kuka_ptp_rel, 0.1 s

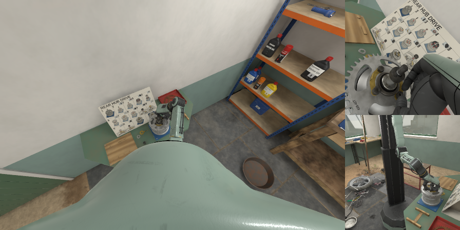R joints 8 17 82 35 -86 -71, 607 48 146, 1 -1 -100, 43 90 0, 5, tips 22 39 128, 24 74 131, 8 52 88, -13 48 79. Torso joints 827. Base. Head -3 58. Camera 98 -4 992, 53 -3 -85, -5 -100 0

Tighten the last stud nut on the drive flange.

PTP_REL {A1 0.10, A2 0.99, A3 -1.59, A4 0.73, A5 -1.51, A6 -2.99}
GRIP(4.6)
